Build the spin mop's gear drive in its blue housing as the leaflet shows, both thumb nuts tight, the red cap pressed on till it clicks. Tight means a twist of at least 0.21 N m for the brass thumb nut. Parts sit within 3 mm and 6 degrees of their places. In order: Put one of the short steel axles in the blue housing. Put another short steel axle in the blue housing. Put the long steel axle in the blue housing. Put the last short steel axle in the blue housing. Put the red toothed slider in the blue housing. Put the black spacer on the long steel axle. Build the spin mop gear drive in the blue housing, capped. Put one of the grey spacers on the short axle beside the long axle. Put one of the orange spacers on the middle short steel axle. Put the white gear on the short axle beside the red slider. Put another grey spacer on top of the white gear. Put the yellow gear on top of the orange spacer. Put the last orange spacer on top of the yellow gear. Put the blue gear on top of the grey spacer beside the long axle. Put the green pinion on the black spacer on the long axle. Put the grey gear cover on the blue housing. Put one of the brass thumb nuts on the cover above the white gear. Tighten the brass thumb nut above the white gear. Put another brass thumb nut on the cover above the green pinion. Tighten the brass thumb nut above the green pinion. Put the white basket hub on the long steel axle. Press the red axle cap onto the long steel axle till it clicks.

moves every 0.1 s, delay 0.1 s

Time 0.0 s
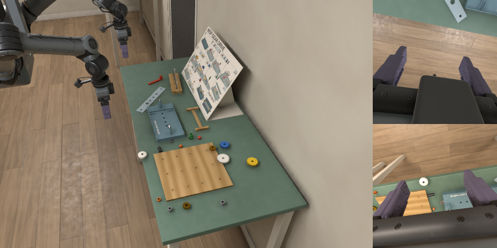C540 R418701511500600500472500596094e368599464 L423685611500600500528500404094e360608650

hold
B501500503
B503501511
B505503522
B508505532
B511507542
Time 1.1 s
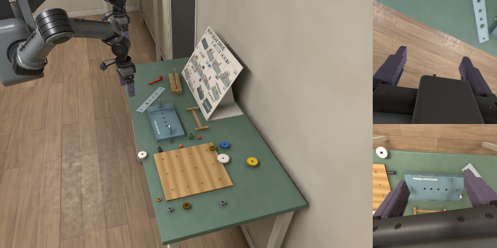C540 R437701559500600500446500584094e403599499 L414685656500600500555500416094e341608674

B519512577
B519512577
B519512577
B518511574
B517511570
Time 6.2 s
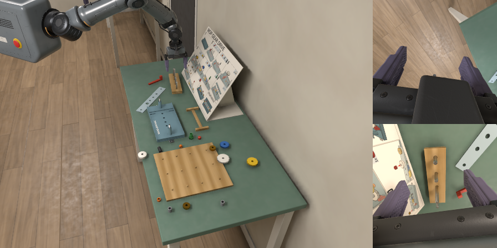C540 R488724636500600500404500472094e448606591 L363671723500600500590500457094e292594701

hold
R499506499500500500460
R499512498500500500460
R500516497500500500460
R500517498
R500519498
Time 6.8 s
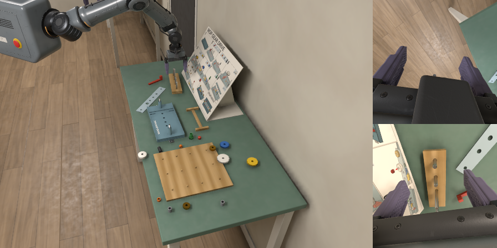C540 R488730636500600500404500472081e450610592 L363671723500600500590500457094e292594701

R500521498500500500460
R500528499500500500460
R500535500500500500472
R500532500
R500523500
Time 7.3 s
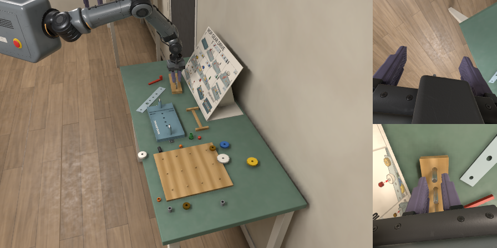C540 R488746635500600499404500472024e452620597 L363671723500600500590500457094e292594701

R500513500
R500506500
R500502500
hold
R500500500500500500476
hold
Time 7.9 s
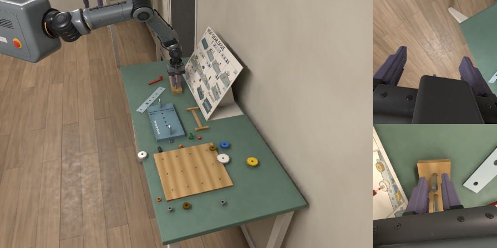C540 R488750635500600500404500472024e453623598 L363671723500600500590500457094e292594701

hold
hold
hold
hold
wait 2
R500489499
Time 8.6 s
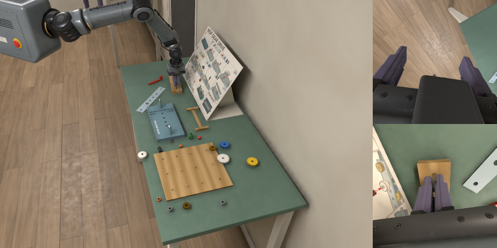C540 R488750635500600500404500472009e453623598 L363671723500600500590500457094e292594701

R499478496
R496469484e496475478
R491468470e495473465
R487480458e495480456
R485494451e494487456
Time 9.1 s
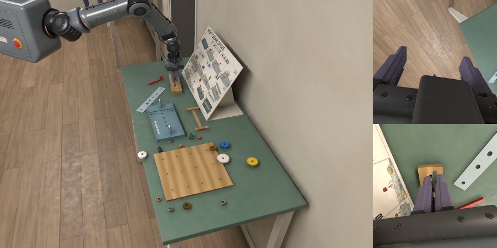C540 R484736623501600500404501472009e451611582 L363671723500600500590500457094e291594701

R483501448e492489460
R483503448e490487468
R483503448e489485475
R484502448e488483481
R484502448e488483486
